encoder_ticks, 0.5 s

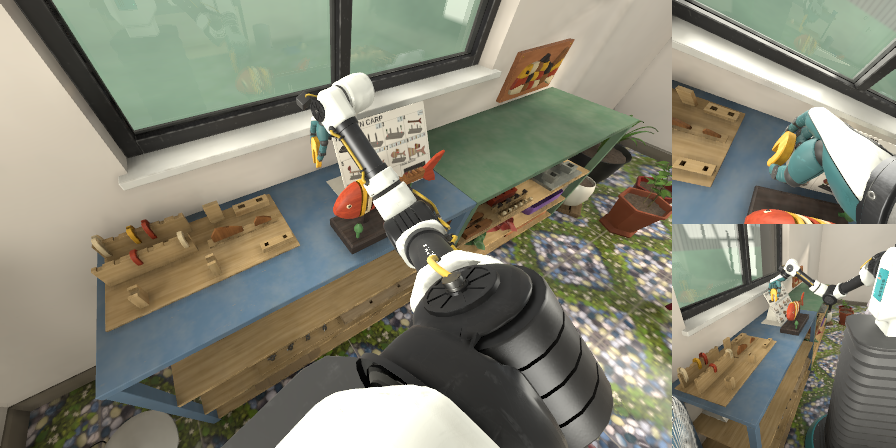R joints 35 39 90 35 -86 25, 561 -463 305, 8 21 -97, 93 -38 -1, 28, tips 15 17 124, 15 75 125, 6 45 63, -10 42 56, -22 42 51. Torso joints 440. Base. Head -43 49. Camera 49 -62 739, 48 -44 -76, -68 -73 0
2448,2492,3068,2451,1066,2335,28,15,17,124,15,75,125,6,45,63,-10,42,56,-22,42,51,440,0,0,2048,1559,2605

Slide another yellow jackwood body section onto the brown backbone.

2450,2489,3068,2447,1063,2334,12,16,29,122,16,63,123,6,45,63,-10,42,56,-21,42,51,440,-35,-37,1974,1559,2605
